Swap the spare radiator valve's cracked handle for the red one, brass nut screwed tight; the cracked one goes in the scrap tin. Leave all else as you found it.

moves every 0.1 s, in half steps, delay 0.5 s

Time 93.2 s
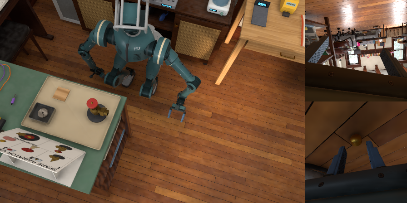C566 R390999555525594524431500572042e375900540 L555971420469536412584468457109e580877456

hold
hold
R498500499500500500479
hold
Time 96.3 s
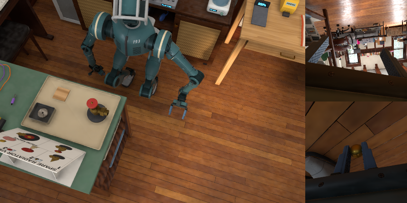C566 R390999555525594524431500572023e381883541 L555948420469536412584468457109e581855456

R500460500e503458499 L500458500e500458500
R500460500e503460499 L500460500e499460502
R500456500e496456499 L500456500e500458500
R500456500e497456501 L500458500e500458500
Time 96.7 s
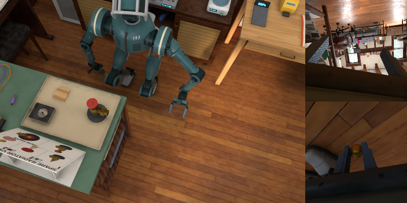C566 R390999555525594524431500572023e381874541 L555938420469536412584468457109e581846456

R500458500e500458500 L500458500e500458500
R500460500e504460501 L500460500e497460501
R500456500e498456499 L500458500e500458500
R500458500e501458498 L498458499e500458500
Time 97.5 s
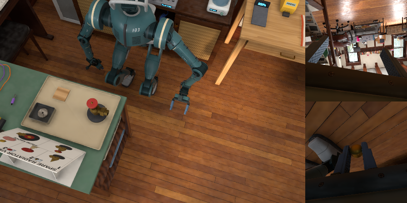C566 R390982555525594524431500572023e381857541 L555921420469536412584468457109e581828456

R500458500e500458500 L500458500e500458500
R500458500e499456502 L500458500e500458500
R500460500e502458501 L500460500e499460502
R500460500e503460499 L500460500e499460502
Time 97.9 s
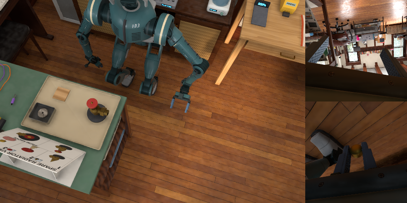C566 R390973555525594524431500572023e381848541 L555912420469536412584468457109e581820456

R500460500e503460499 L500460500e497460501
R500458500e500458500 L500458500e500458500
R500458500e500458500 L500460500e500460500
R500462500e510462500 L500464500e497464501
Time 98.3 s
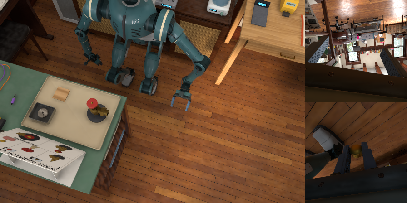C566 R389965555525594524431500572023e381839541 L555904420469536412584468457109e581811456

R500470500e529472496 L500472500e492470502
R502478501e524482497 L500478500e494478501
R502488501e508488498 L500486500e497486501
Re497496501
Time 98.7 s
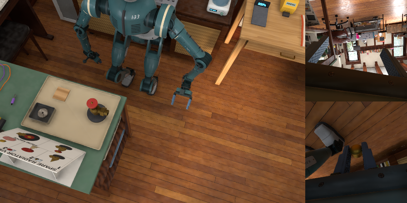C566 R389956555525594524431500572023e382831541 L555895420469536412584468457109e581802456

hold
hold
hold
R491484492499500502500
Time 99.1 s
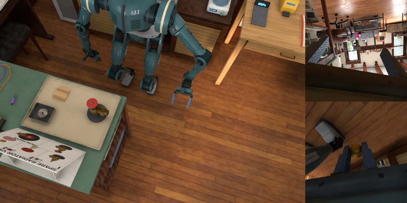C566 R390952555525594524431500572023e386826540 L555891420469536412584468457109e580797456

R482468480496498502500
R470446470494494505500 L500500500
R467432463494494505500
R463426465494494505500e412428455
R471432468495496504500
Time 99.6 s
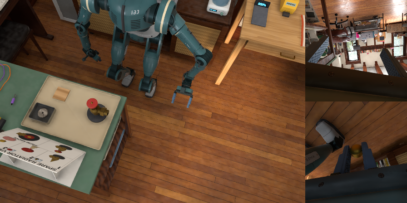C566 R389951554525594523431500572023e383825540 L555891420469536412584468457109e580797456

R475434469493496503500
R469428460492496504500
R459418450490494508500
R457414446490492508500
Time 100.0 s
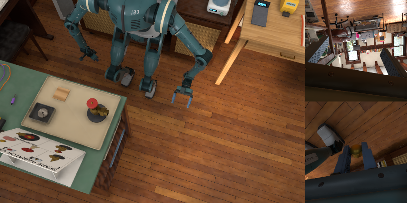C566 R382939547519596520427500569023e364812533 L555891420469536412584468457109e580797456

R457412446490490508500
R457412446490490508500
R458412447490492508500
R460412449490492508500
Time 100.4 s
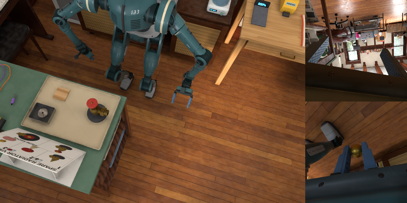C566 R377926540515598516425501566023e352797537 L555891420469536412584468457109e580797456

R460410449490492508500
R464408449492492509500
R467408449490492508500
R469408450488490507500
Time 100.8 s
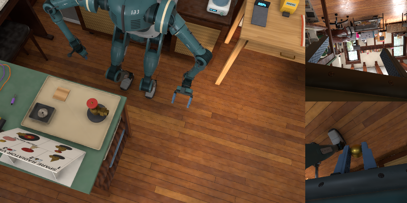C566 R366905527508599508421501561023e345781544 L555891420469536412584468457109e580797456

R470406451487490508500
R475404452487490508500
R478402451487490505500
R479402452487492505500
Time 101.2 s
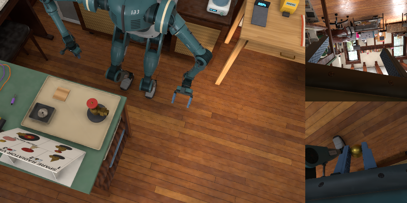C566 R359886516501600501417500556023e343767550 L555891420469536412584468457109e580797456

R481400453486492507500e521462541
R484400453486490507500
R485400454487490505500
R485400454487490505500
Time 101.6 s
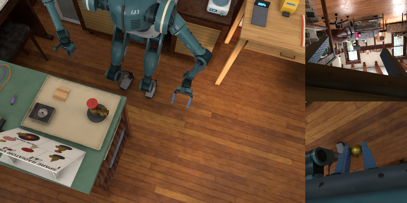C566 R354868507496600493414500550023e345755558 L555891420469536412584468457109e580797456

R485398454486490507500
R489400452486492507500
R493402447486492507500
R499408437484490506500
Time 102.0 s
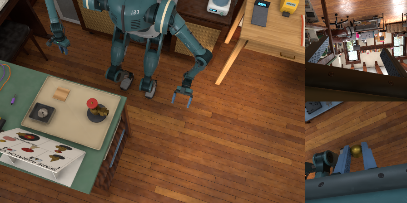C566 R350844497492598482410501544023e349747567 L555891420469536412584468457109e580797456

R509416426483488508500
R524434415481488506500
R535452405478488507500
R547474402478488504500
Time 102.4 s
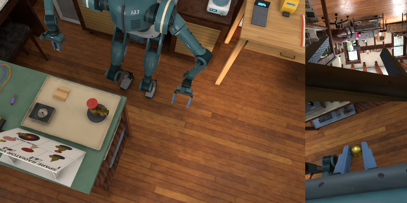C566 R348826488489596473408500538023e352743571 L555891420469536412584468457109e580797456

R556490400478488504500
R559500402481490504500
R559506402481490504500
R559508402481490504500
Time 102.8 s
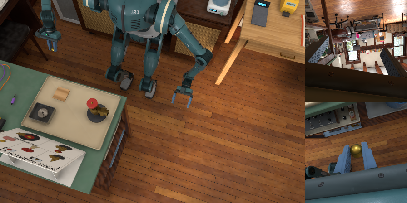C566 R352809469487590458404500530023e348748565 L555891420469536412584468457109e580797456

R560508405481490504500e491546402
R560508405481490504500e499548405
R561506403481490504500e506548405
R561510406481492504500e515550406
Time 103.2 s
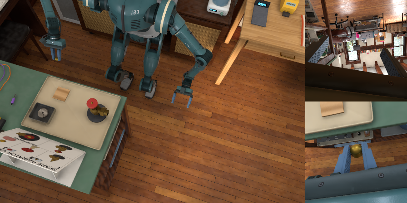C566 R364808449489582445402501522023e342759548 L555891420469536412584468457109e580797456

R560508405481492504500
R557508408482490505500
R552506417483490503500
R540506438486494503500
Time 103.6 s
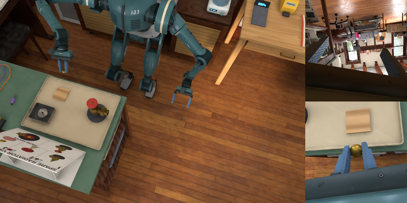C566 R377810428491574433401502515023e341770527 L555891420469536412584468457109e580797456

R526504458492496502500
R513502480
hold
hold
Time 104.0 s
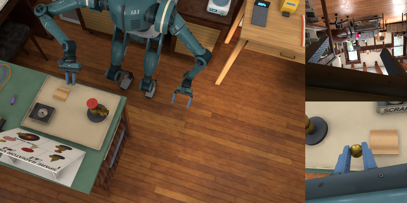C566 R387811411493566425400500509023e347779510 L555891420469536412584468457109e580797456

hold
hold
B502498502
B506492508
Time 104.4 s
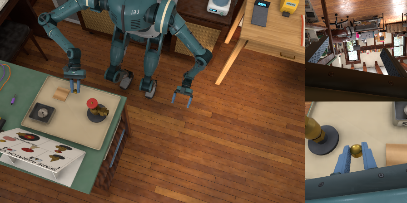C566 R392812403495562422400500507023e349782505 L555891420469536412584468457109e580797456

R498502499 B512484516
B519477524
B524472529
B526469532
B527468533
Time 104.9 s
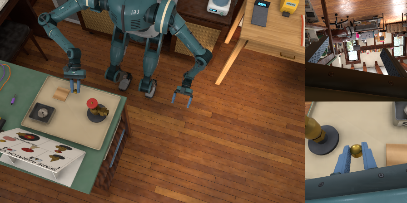C566 R392812403495562421400500506023e348782503 L555891420469536412585468457109e579797457

B525470531
B522474527
B516480521
B510487513
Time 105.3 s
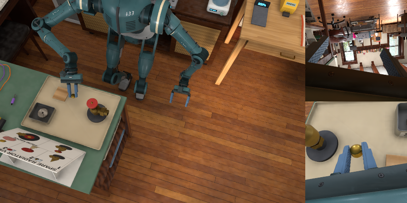C566 R389812393500562421400500499023e337782488 L550891421476536410587468463109e571797460

hold
R502498501497500501500
hold
R500500500500500500500
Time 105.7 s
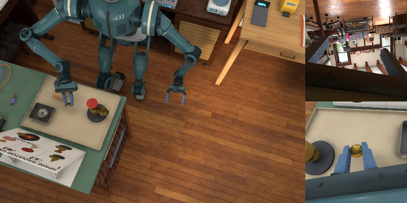C566 R385812380507562422400500491023e326782472 L544891422483536408590468471109e562797463

hold
hold
hold
R500518500
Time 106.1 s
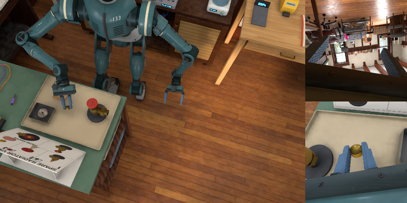C566 R385812378508561421401500489023e325782471 L543891423485536408591468472109e561797463

R503536499
R504552501
R504556498500498500500
R504554498
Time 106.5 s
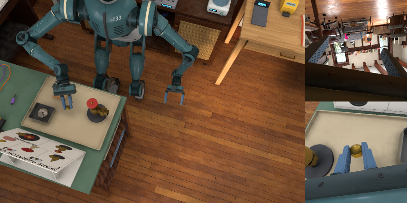C566 R385812378508561422401500489023e325782471 L543891423485536408591468472109e561797463

R503542499
R502524501
hold
hold
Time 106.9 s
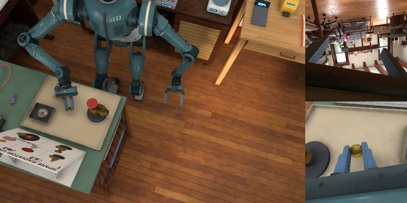C566 R386823378509562422401500488023e327786472 L543891423485536408591468472109e561797463

hold
R502502501
R502504501
R502508501498500499500
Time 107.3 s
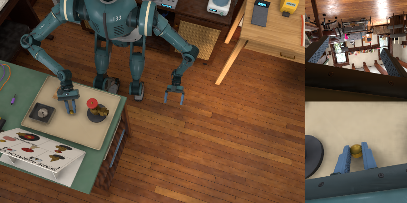C566 R386828378509562422401500488023e328789472 L543891423485536408591468472109e561797463

R500510500
R500510500
R500508500
R500510500
R500512500
R500500500500500500517
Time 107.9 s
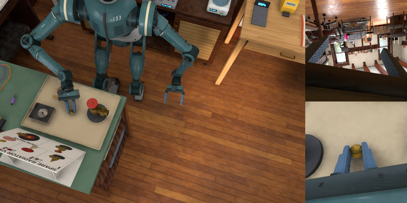C566 R386829378509561421401500488023e328790473 L543891423485536408591468472109e561797463

hold
hold
hold
hold
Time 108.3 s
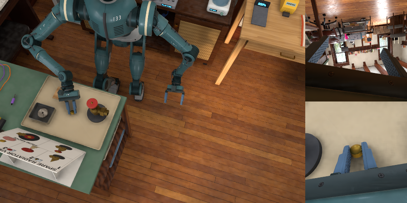C566 R386830378509560421401500488023e328791473 L543891423485536408591468472109e561797463

hold
R500498500506500502500
R500498500515498503500
R499496502524498504500
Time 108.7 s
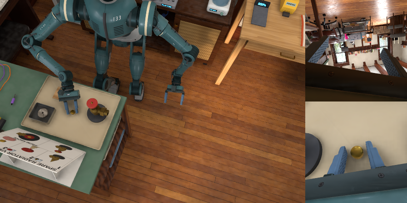C566 R386830378509560421401500488040e328791473 L543891423485536408591468472109e561797463

R497492501530498506500
R499490502536496508500
R499490502539496507503
R499490504539496507500
R498488503539498507500
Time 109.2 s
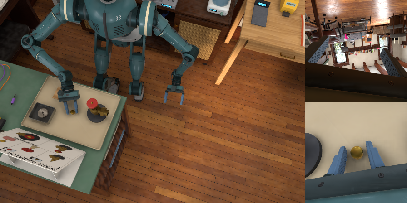C566 R386829378509568427401500488040e328788470 L543891423485536408591468472109e561797463

R498488503539498507500
R498488503539496507500
R498488506536496508500
R498486506536496508500
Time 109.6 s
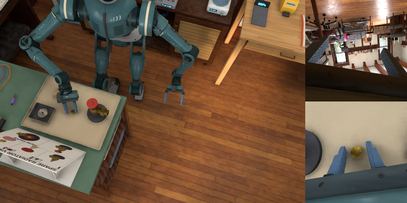C566 R386828378507583445401499485043e332782462 L543891423485536408591468472109e561797463

R498486503536498508500
R496486502534498506500
R498490503525498505500
R498492503517498504500
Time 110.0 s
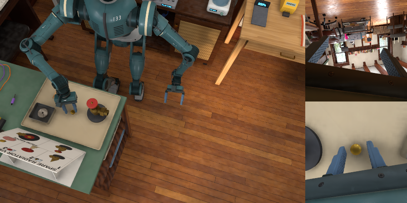C566 R386825380504596473402499482043e338777453 L543891423485536408591468472109e561797463

R499496502508500503500
hold
hold
R500500500500500500500
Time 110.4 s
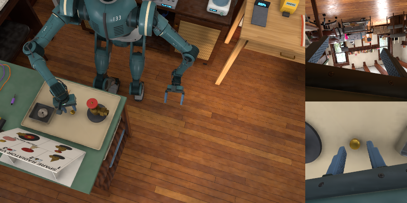C566 R386822381501600496402500480043e346773445 L543891423485536408591468472109e561797463

R500502500
R503514499
R504526501500500500496
R504536501
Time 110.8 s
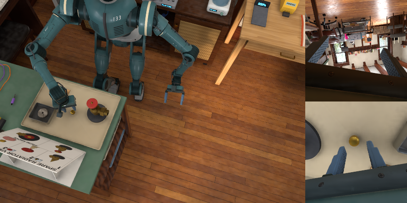C566 R386822381500600500402500480043e347772444 L543891423485536408591468472109e561797463

R504538501500500500492
R503534499
R503524499
R500512500
hold
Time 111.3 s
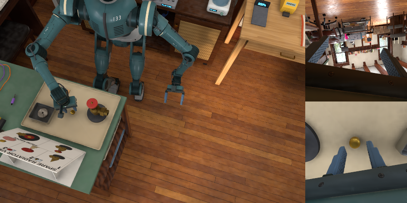C566 R386827381500600500402500480035e348774444 L543891423485536408591468472109e561797463

hold
R500500500500500500482
hold
hold
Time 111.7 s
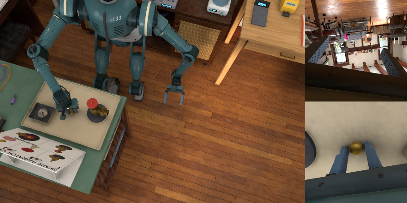C566 R387832381500600501402500480035e349776444 L543891423485536408591468472109e561797463

hold
hold
hold
R500480500500494500490
R500460500500486500500
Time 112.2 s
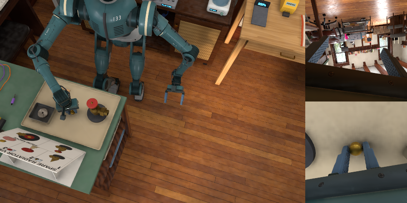C566 R387832381500600501402500480024e349776444 L543891423485536408591468472109e561797463

R500430500500476500500
R500412500500468500500
R504400498500462500500
R510406500500462500500
R513428499502462501500
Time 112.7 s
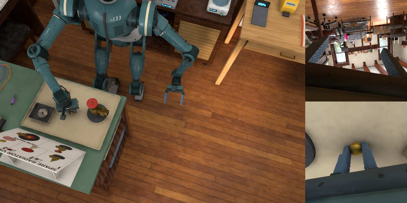C566 R387829381500600500403500477024e348775444 L543891423485536408591468472109e561797463

R512452501502462501500
R512466501501460498500
R513468499500460500500
R514468497500462500500
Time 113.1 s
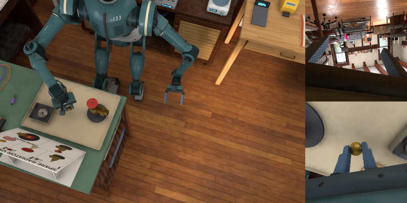C566 R387811381500600500411500455024e348765442 L543891423485536408591468472109e561797463

R516468498500462500500
R517468500500462500500e510472492
R517468500500462500500e508462496
R517470500500462500500
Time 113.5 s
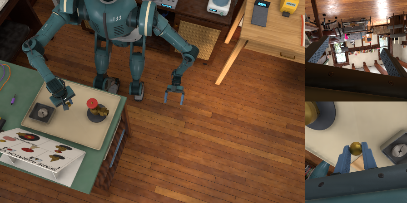C566 R390801381500600500427500431024e350761441 L543891423485536408591468472109e561797463

R520474499500460500500
R522478500502460501500
R523478499500462500500
R524482500500462500500e516474494
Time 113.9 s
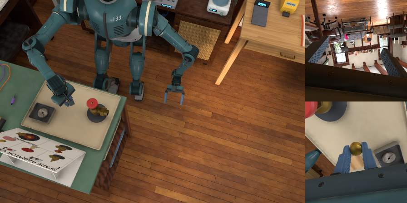C566 R393794381500600500449500414024e352755439 L543891423485536408591468472109e561797463

R527486499500462500500e519470494
R530488499500462500500
R534490499500460500500
R534496499500460500500
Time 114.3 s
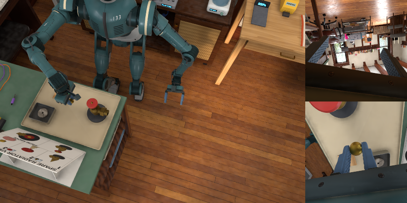C566 R397789380500600501476501403024e355751438 L543891423485536408591468472109e561797463

R537500499500462500500
R540502498500462500500
R542504499500462500500
R540504498500462500500
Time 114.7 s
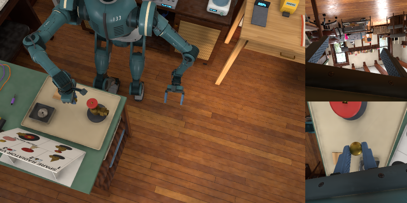C566 R404786380500600500503500400024e359747437 L543891423485536408591468472109e561797463

R540506498500462500500
R540504498500462500500
R537504499500464500500
R527502499500474500500
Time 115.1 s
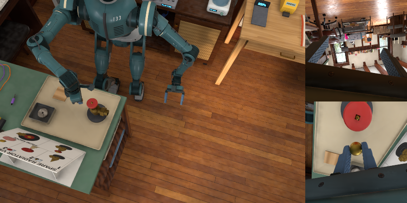C566 R412786380500600500532500405024e365747435 L543891423485536408591468472109e561797463

R518502498500482500500
R508502498
hold
R500500500500500500500
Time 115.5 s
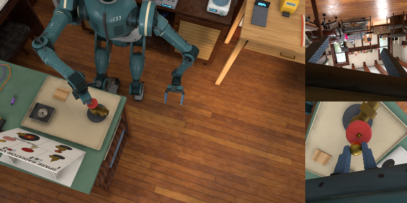C566 R420787379500600500556500417024e371747433 L543891423485536408591468472109e561797463

hold
hold
hold
R497504501
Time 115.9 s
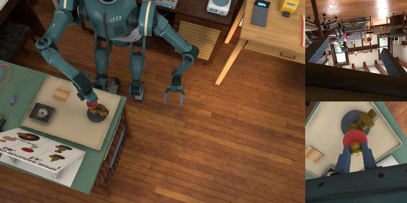C566 R423788379500600500565500424024e374747432 L543891423485536408591468472109e561797463

R494508501
R494510501
R497510501
R500512500
R500512500
R500510500
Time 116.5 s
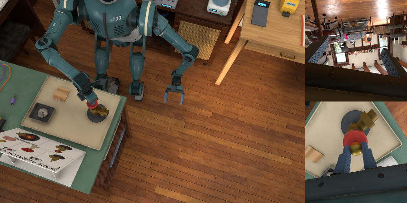C566 R423789379500600500565500424024e373747432 L543891423485536408591468472109e561797463

R500510500
R500508500
hold
hold
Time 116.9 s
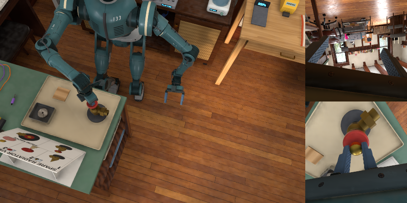C566 R422791379500600500565500424024e372749432 L543891423485536408591468472109e561797463

R498504499500532500500
R500504500498568499500
R500504500498596499500
R500504500498610499500
R500504500498616499500
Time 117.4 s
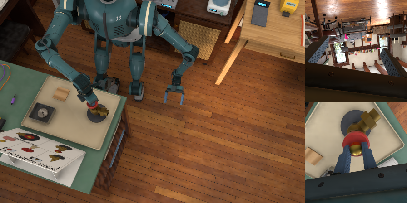C566 R422792379500600500565500424024e372749432 L543891423485536408591468472109e561797463

R500504500498618499500
R500504500498618499500
R500504500498618499500
R500504500498618499500
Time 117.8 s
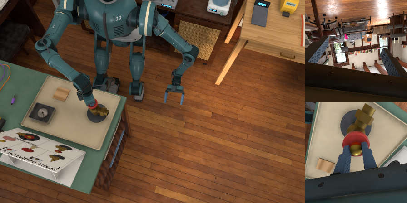C566 R422792379500600500521500402024e372749432 L543891423485536408591468472109e561797463

R501504498498618499500
R501504498499616502500
R501504498499618502500
R501504498498618499500
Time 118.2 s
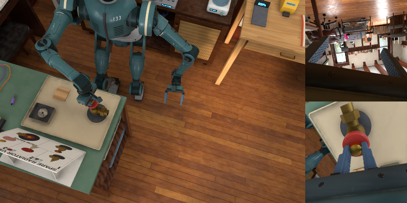C566 R422792380500600500433501426024e372749432 L543891423485536408591468472109e561797463

R501504498498618499500
R501504498498618499500
R501504498500618500500
R501504498498616499500
